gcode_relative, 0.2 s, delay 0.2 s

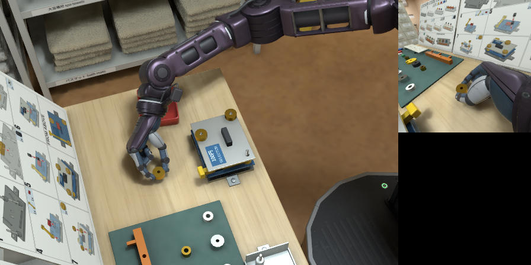R 649 -107 873, -18 70 -69, 97 25 0, 11, tips 13 22 104, 13 54 105, 6 38 53, -9 35 47, -18 35 43. Base. Camera 766 552 1923, -18 -56 -81, -94 34 -3

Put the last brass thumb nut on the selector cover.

G91 G1 X-0.5 Y0.6 Z-2.1 A0.2 B0.1 C0.0 S0.0
